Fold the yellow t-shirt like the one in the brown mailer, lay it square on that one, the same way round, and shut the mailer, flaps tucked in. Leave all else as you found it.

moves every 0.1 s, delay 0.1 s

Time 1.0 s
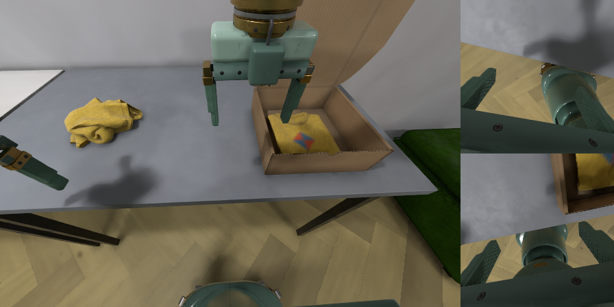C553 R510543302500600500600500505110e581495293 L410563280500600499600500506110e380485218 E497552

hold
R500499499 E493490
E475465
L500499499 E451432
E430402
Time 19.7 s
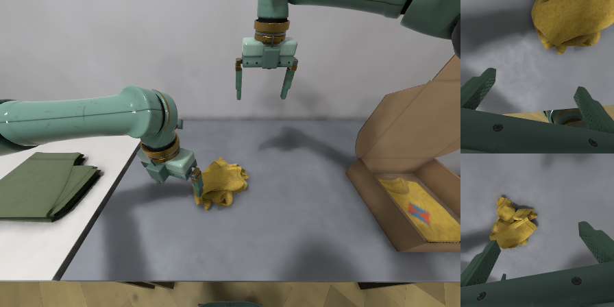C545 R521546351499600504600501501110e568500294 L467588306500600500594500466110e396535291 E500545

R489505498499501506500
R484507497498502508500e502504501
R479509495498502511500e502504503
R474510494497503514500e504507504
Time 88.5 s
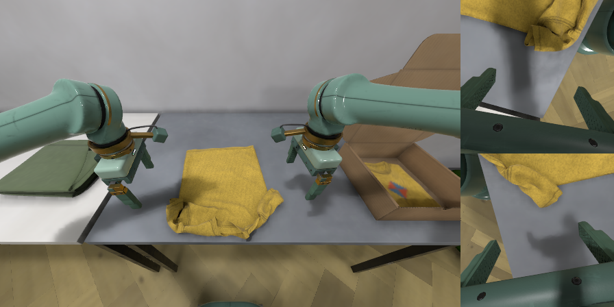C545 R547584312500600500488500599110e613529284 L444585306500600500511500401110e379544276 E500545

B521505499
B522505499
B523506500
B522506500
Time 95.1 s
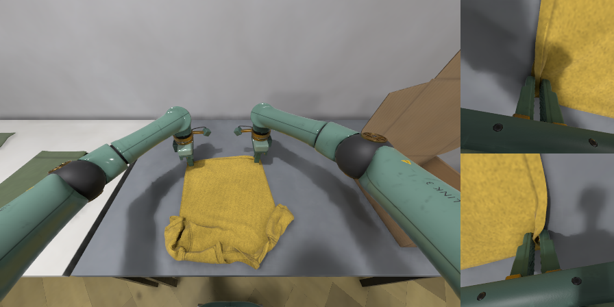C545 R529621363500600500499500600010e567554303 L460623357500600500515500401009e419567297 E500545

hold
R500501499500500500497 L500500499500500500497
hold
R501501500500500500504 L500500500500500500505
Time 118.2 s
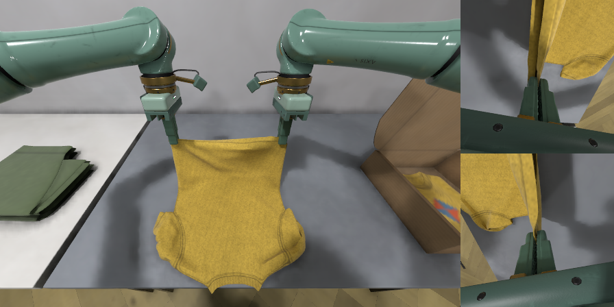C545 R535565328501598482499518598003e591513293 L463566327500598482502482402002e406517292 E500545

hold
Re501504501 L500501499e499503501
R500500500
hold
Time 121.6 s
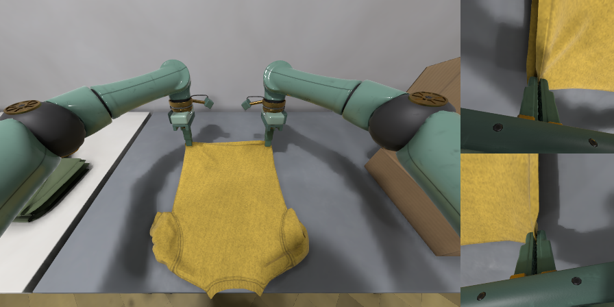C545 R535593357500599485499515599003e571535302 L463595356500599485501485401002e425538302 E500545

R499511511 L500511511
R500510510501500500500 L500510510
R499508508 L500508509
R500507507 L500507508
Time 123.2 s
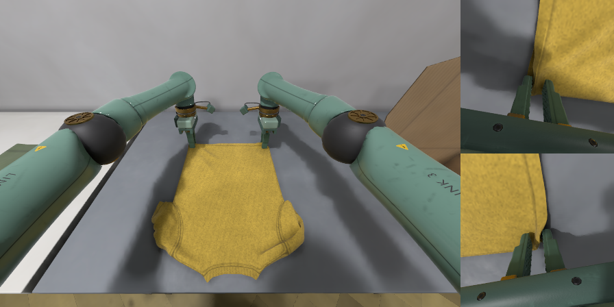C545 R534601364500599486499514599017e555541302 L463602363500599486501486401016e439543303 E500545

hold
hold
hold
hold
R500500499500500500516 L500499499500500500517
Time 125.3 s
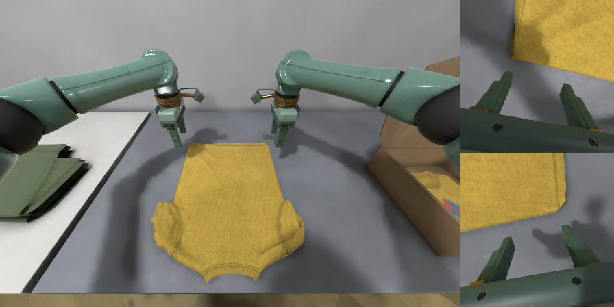C545 R543581350500600499499501600067e591526296 L455583349500600500501500400067e407530295 E500545

R516481471500500500500e528483483 L487482471
R514483474500500500500 L488484474500500500500
R508490485 L493490484
hold
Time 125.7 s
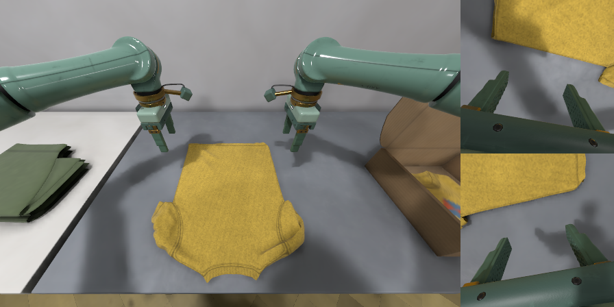C545 R548575340500600501499499600077e600521290 L451577340500600501501501400077e398526290 E500545

hold
L500500500
hold
hold
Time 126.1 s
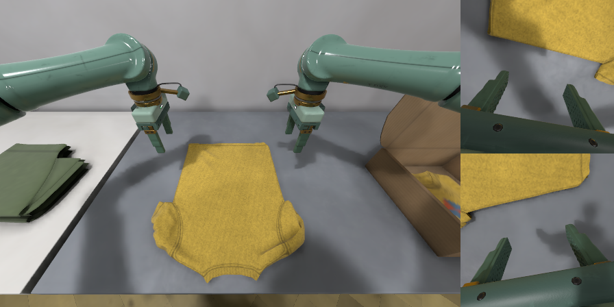C545 R548575340500600500499500600077e600520290 L451577339500600500501500400077e398526290 E500545

R500499499
hold
hold
R500499499
hold
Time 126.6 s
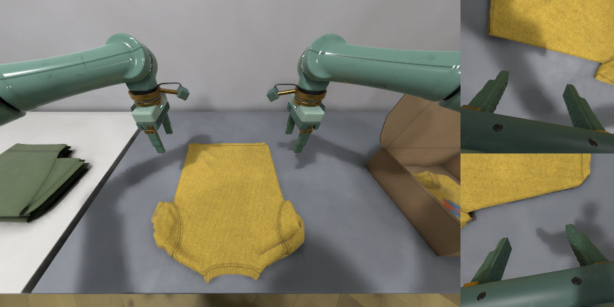C545 R548575340500600500499500600077e600520290 L451577339500600500501500400077e398526290 E500545

R500499499500500500507 L500500499500500500506
R503500487 L497500487499500500500
R507501471498500500511 L493501471498500500507
R510501460496500500500 L491501460497500500500
R510501457496500500507 L491501457496500500507
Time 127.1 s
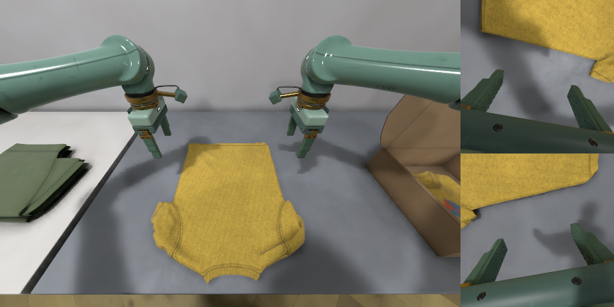C545 R550576332500600498499502600090e606520286 L449577332500600498501498400090e392526285 E500545

R510502457496500500500 L491502457495500500500
R510502458495500500506 L491502457495500500506
R510501458495500500500 L491502457495500500500
R510501457495500500507 L491502457495500500507
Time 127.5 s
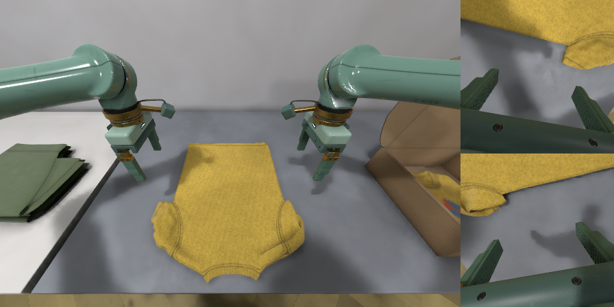C545 R554577315500600493499507600103e615519278 L445578314500600493501493400103e383525277 E500545

R511502457495500500500 L490503458495500500500
R510502458495500500500 L491502458495500500500
R507501470 L493501469
R503500486
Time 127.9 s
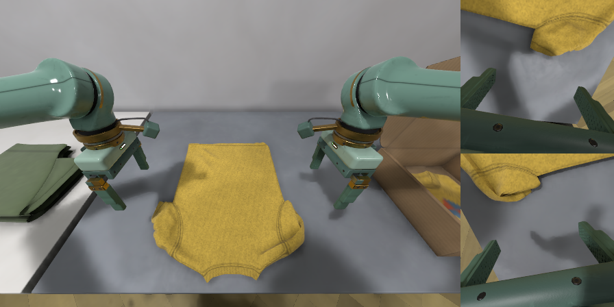C545 R558578298500599487499513599110e622520270 L442579297501599487501487401110e377526270 E500545

L499500497
hold
hold
hold
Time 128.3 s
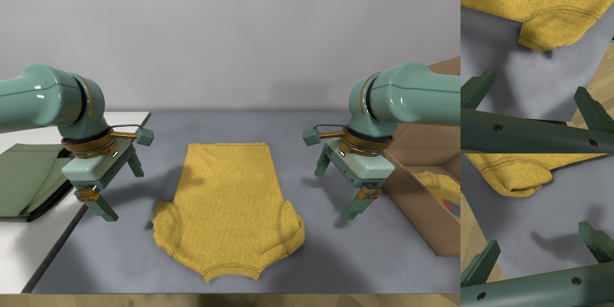C545 R559578297500599487499513599110e622520270 L441579296500599486501486401110e377526269 E500545

B500500502
B500499513
R500499499 B499499530
B498498546
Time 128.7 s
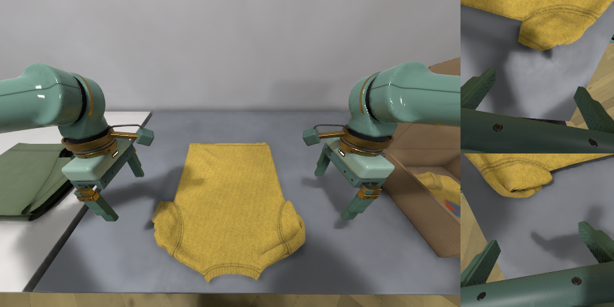C545 R559578297500599486499514599110e621520271 L441579296500599486501486401110e375526267 E500545

L499500499 B497497558
B497497564
B497497564
B498497556
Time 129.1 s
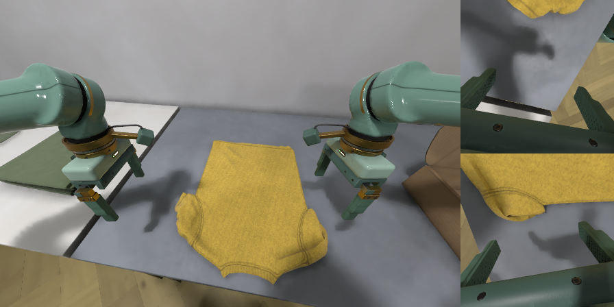C545 R559578296500599486499514599110e620520272 L441579296500599486501486401110e375526266 E500545

B498498543
B499499525
hold
hold
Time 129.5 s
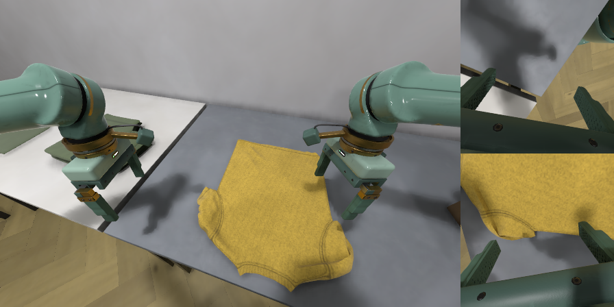C545 R559577296500599486499514599110e622520270 L441580296501599486501486401110e377526269 E500545

hold
hold
hold
hold
R493501509502507500496 L505501500501496500496
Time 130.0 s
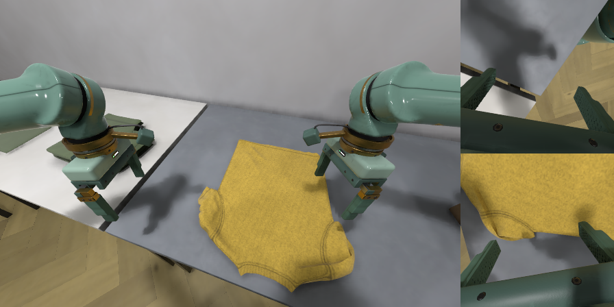C545 R559578296500599486499514599110e622520270 L441579296500599486501486401110e377526269 E500545

R486502518504515501492 L510502501501491501492
R482502522504518501500 L512502502501489501500
R483502522504518502496 L513501502501489500496
R483502522505518502500 L513501502501489500500
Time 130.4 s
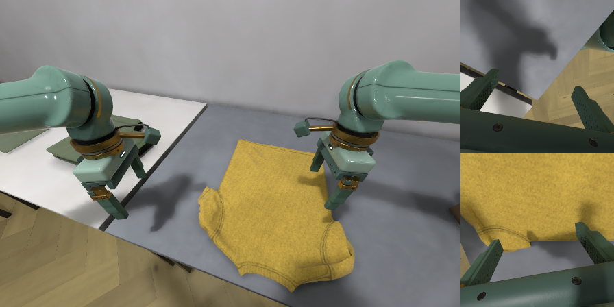C545 R552579305496600492522509597098e617519275 L446580296501599488515488402098e379525272 E500545

R483502522505519501496 L513502502501489501496
R483502522505519501500 L512502502501489501500
R482502522505519502496 L512502502501489500496
R483502522505518502500 L512502502501489500500
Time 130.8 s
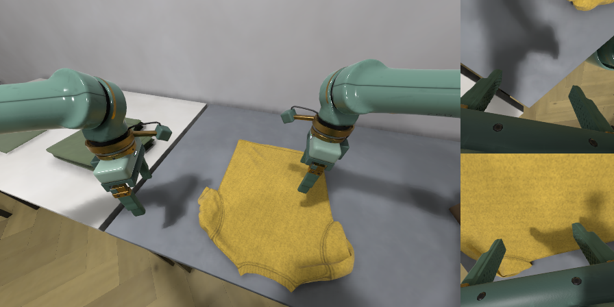C545 R545580314493600499547504588090e612518280 L451581298502599489531489405090e383523276 E500545

R483501522505518501497 L513502502502490501496
R483501523505518501500 L513502502502490501500
R483501523505518502496 L512502501501490500496
R483502522505518502500 L512502501501489500500
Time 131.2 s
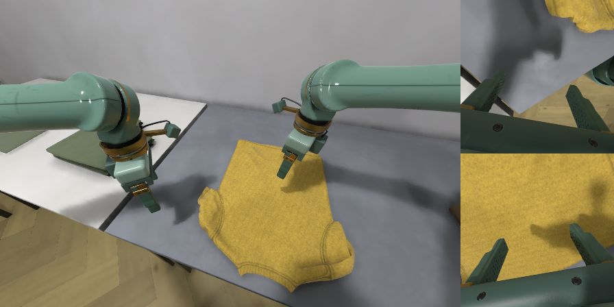C545 R538580324492599507569500573083e605516286 L456583299502600492545492411082e387522280 E500545

R484502522505518501496 L512502502501489500497
R484501522505519501500 L512502502501489501500
R484501522505519501496 L512502502502489501496
R484501522505518501500 L513501501502489500500
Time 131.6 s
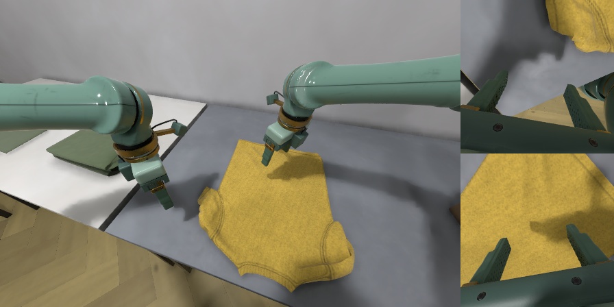C545 R532581332494599514584497554075e596515290 L461584299502600493557494418075e391520283 E500545

R484501522505518502496 L512501502501489500496
R484501522505518502500 L512502502501490500500
R484501522505518501496 L512502502501490501496
R484501522505518501500 L512502501501489501500
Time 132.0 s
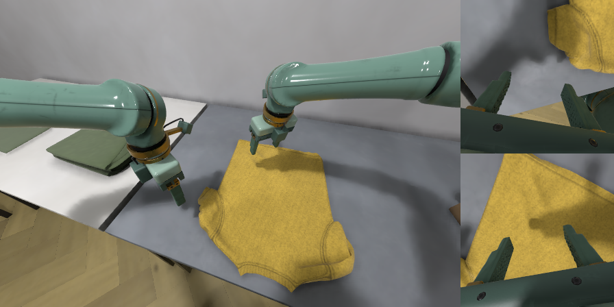C545 R526582342497598521595497530067e586514294 L466585300502600496569496428067e396518286 E500545

R484501522505518501496e472495507 L513502502501489500496
R484501522505518501500 L512502502502489500500
R484501522505518501496 L512502502502489501496
R485501521505518502500 L512501501501490501500
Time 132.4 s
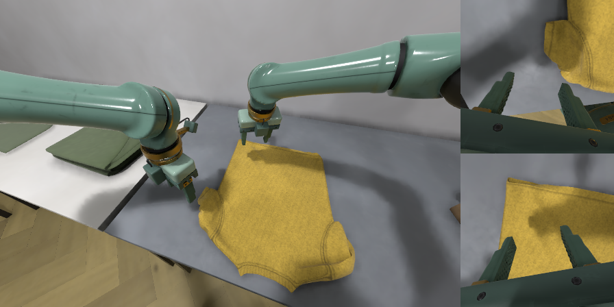C545 R519582351502596527600497504059e574513297 L471585301501600498580498440059e401516289 E500545

R485501521505518502496 L513501501501490500496
R485501521505518501500 L512502502501489500500
R485501520505517501500 L511502502501490500500
R491501513503511501500 L507501501501494500500
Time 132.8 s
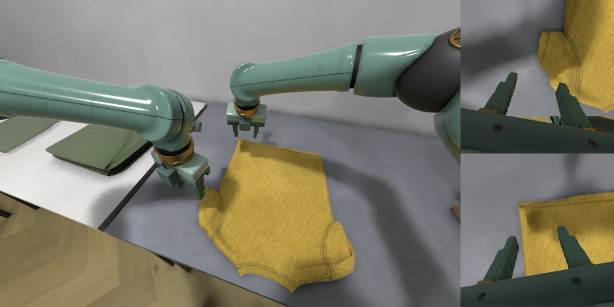C545 R512583361509594532597500475055e561515299 L477586302500600500589500455055e407514291 E500545

hold
hold
L500499499500500500500
R499501500501500500495 L500501500500500500494
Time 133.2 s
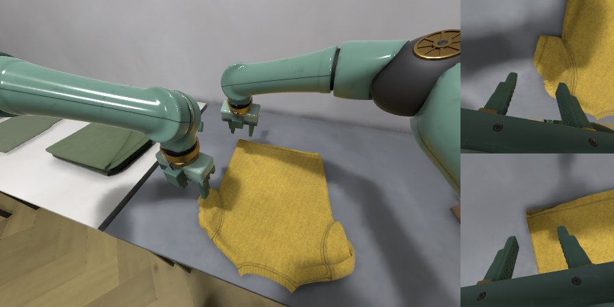C545 R511584363509594532596500471055e560516300 L477586302500600500590500456055e408514292 E500545

R498511506 L502511505
R497523513500500500494 L505523509500500500494
R497531517 L506529512
R497530516 L505529512
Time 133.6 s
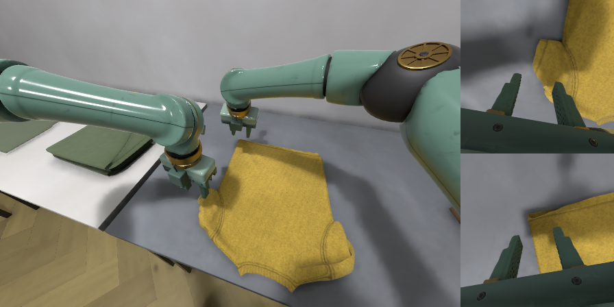C545 R510592367509594532596500471044e556523301 L479594306500600500590500457044e410519294 E500545

R498524509 L503524507
R499517503 L502518502
R500510500 L500511499
R500506499 L500506499
